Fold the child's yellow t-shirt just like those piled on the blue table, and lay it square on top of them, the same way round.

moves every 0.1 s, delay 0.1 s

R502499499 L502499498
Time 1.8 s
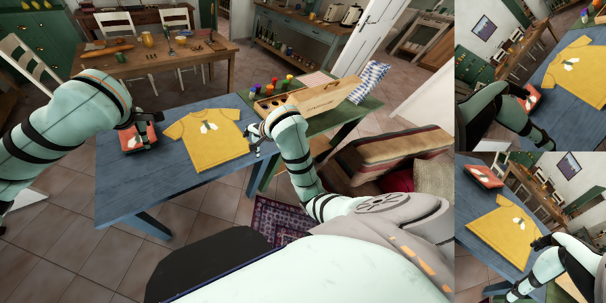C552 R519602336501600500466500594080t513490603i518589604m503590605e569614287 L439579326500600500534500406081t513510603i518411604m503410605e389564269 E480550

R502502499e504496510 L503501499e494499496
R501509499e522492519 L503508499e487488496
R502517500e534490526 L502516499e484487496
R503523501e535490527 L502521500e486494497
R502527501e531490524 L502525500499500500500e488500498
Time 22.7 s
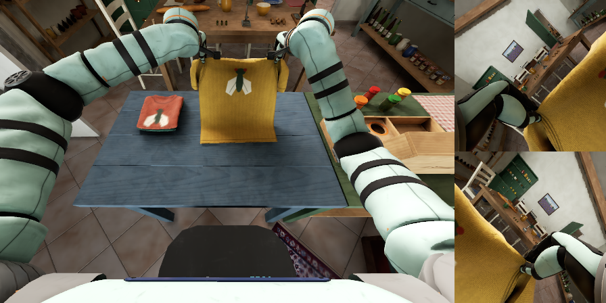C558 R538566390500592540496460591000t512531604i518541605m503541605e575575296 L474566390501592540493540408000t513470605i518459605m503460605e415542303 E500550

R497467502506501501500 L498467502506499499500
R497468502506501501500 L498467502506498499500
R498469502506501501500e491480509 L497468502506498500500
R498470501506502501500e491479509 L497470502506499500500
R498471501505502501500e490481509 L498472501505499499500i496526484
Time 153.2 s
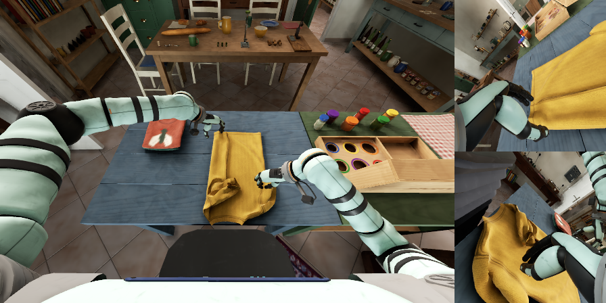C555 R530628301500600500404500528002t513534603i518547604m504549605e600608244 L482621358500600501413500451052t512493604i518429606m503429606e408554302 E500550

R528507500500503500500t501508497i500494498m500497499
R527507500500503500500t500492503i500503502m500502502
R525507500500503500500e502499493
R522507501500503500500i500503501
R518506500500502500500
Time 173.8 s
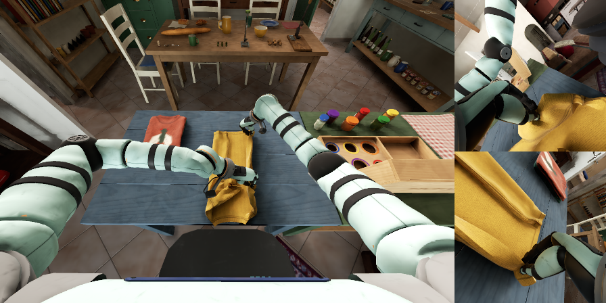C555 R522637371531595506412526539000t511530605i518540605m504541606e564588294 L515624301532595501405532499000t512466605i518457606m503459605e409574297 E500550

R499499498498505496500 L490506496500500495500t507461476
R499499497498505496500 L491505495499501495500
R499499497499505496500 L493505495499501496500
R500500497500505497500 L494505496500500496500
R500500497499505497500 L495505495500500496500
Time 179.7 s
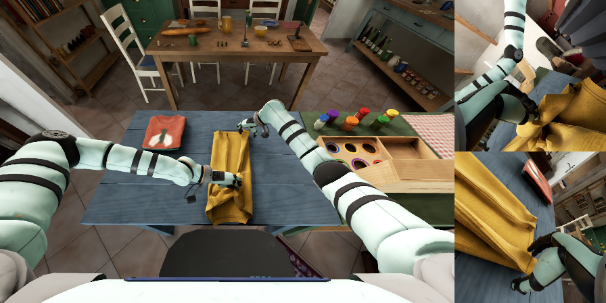C555 R521637371511599512410505543057t513505604i518574605m503574605e569593290 L503632301549587500413549499000t512466605i518457606m503459605e401567295 E500550

R502500501503499509500
R502500501503499510500
R502500501504498510500
R502501501504498509500
R501501501503499508500
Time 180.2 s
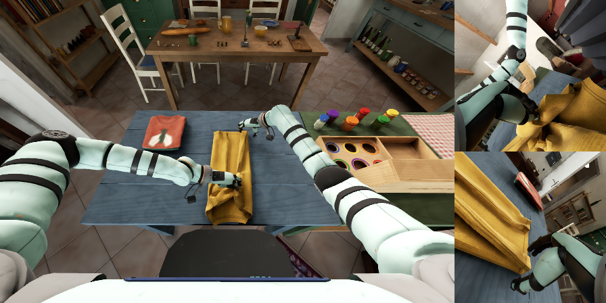C555 R521638373493598518409486540057t513505604i518574605m503574605e570596287 L503632301549587500413549499000t512466605i518457606m503459605e401567295 E500550

R500499500503499507500
R499499500503499506500
R497499500502499506500
R495499499502499505500
R493497499502500503500
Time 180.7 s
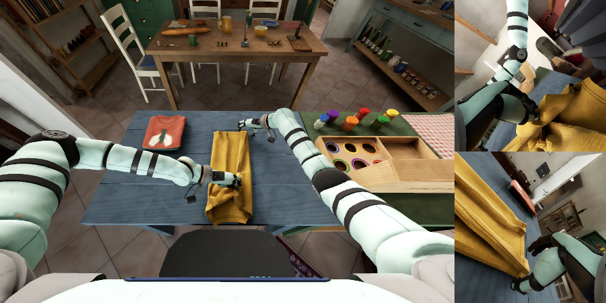C555 R519639374482596522411475537057t513505604i518574605m503574605e568597287 L503632301549587500413549499000t512466605i518457606m503459605e401567295 E500550

R492498499501500502500
R492498499
R492497499
R492497498
R493497497
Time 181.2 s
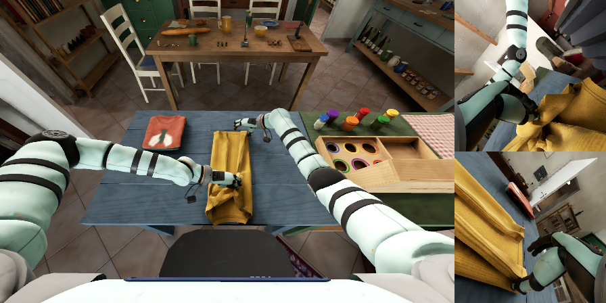C555 R514638375480595523411472537057t513505604i518574605m503574605e565596287 L503632301549587500413549499000t512466605i518457606m503459605e401567295 E500550

R494496497
R494496498
R495497498
R496498497
R498498497
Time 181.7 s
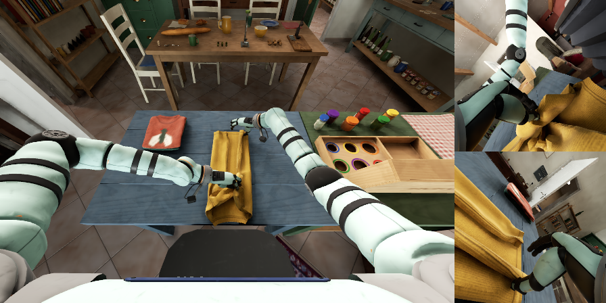C555 R510637375480595523411472537057t513505604i518574605m503574605e564596288 L503632301549587500413549499000t512466605i518457606m503459605e401567295 E500550

hold
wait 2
R499498497
R496498497
R495498497
R494498497
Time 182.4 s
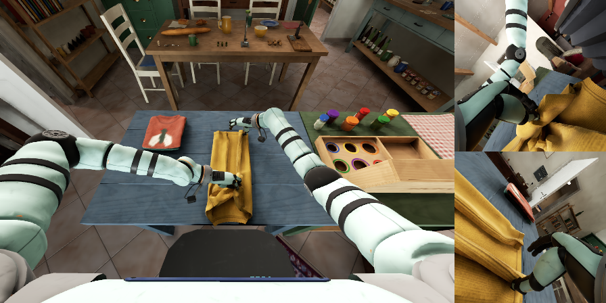C555 R508637375480595523411472537057t513505604i518574605m503574605e563596288 L503632301549587500413549499000t512466605i518457606m503459605e401567295 E500550

R493497497501501501500
R492497497
R491498497
R491498498
R492498498500500500500
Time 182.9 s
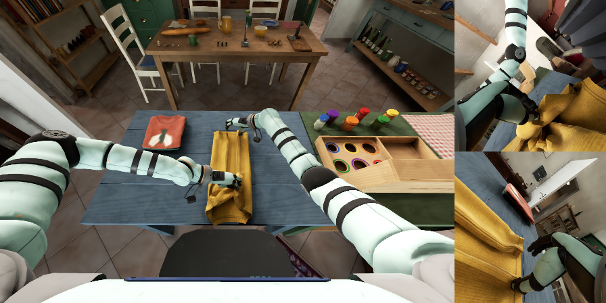C555 R503637375479595523412471537057t513505604i518574605m503574605e560596288 L503632301549587500413549499000t512466605i518457606m503459605e401567295 E500550

R493499497
R494499497
R494499497
R495499497
R497498497
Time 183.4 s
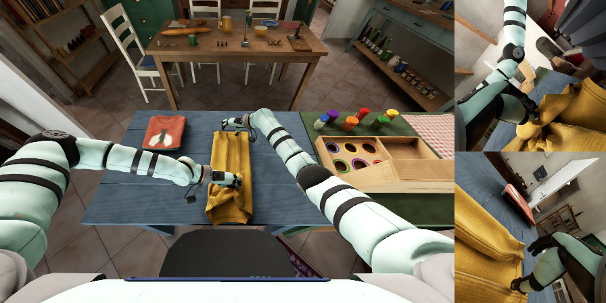C555 R499637375479595523412472537057t513505604i518574605m503574605e557595289 L503632301549587500413549499000t512466605i518457606m503459605e401567295 E500550

R499498497
hold
hold
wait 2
R502494497499502499500 L502500495500500499500
R503491497499504498500 L501500495
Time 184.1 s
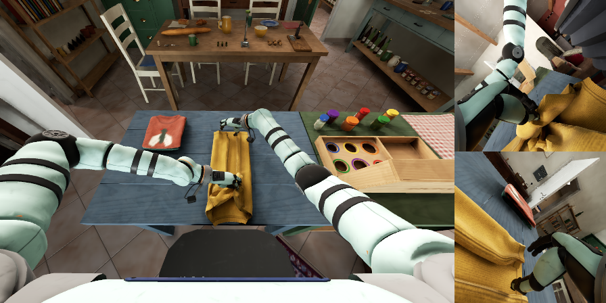C555 R498637375480595523412472538057t513505604i518574605m503574605e557595289 L503632301549587500413549499000t512466605i518457606m503459605e401567296 E500550

R505489498499505498500 L501500496501499498500
R506488498498506497500 L500501496501499497500
R507489498497506497500 L500502496500499497500
R509490499497507498500 L499502497500499497500
R511490499498508498500 L499502497501500497500
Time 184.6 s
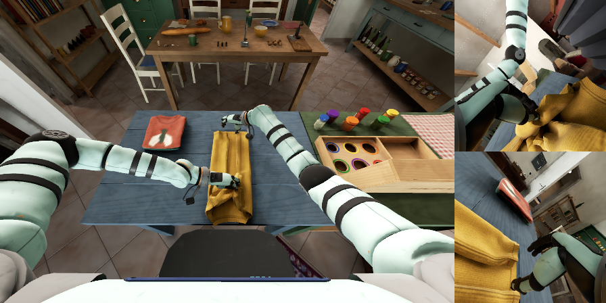C555 R500633375486597521414478547057t513505604i518574605m503574605e560595289 L502633301553585501415553498000t512466605i518457606m503459605e401567295 E500550

R512490499498508498500 L499502497501500497500
R513492499498508498500 L499502497
R513494499499507498500 L499502497500499498500
R512495499499506499500 L500501498500499497500e504494504
R510496499499505499500 L500501498
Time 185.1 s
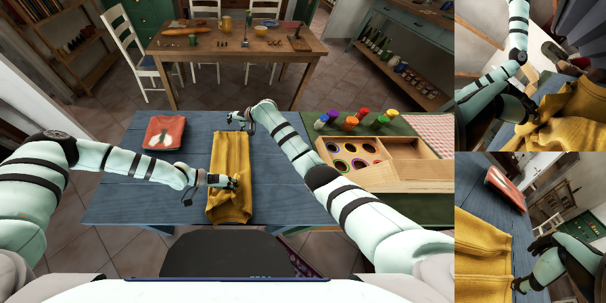C555 R506629375493598519422483560057t513505604i518574605m503574605e563595288 L501634301557582502418557498000t512466605i518457606m503459605e400567295 E500550

R506497498
R503499498500501500500
hold
hold
hold
hold
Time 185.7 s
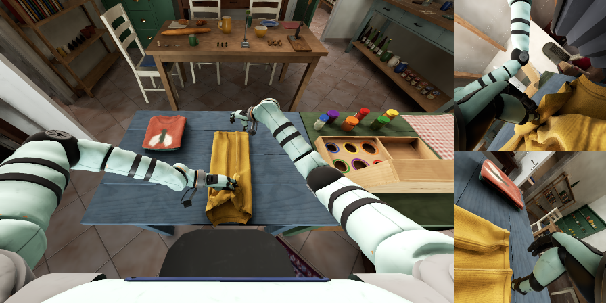C555 R509628376495598519425484564057t513505604i518574605m503574605e565596288 L500635301558581502419558498000t512466605i518457606m503459605e401567295 E500550

hold
L503499498
hold
L502499498
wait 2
L502498498500500502500t506466480i497523487m502509494
L503498497500500504500t503489494i499503497m501493499
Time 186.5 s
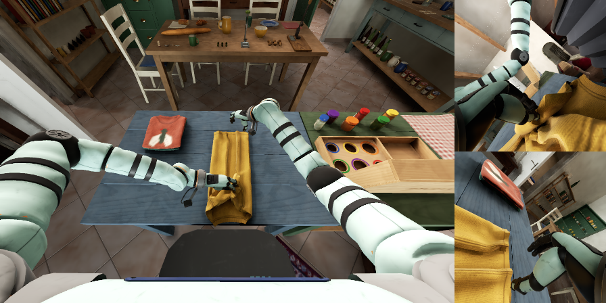C555 R509628376495598519425484564057t513505604i518574605m503574605e565596288 L500635301558581501419558498000t512466605i518457606m502459605e401567295 E500550

L504498497500500505500t501518500i500479500m500475501
L504498496500500506500t501529500i499475500m501473501
L505497496500500507500t501533500i499473499m501480500
L505497495500500508500t500518499i500484499m501487499
L506497493500500509500t500506499i500493499
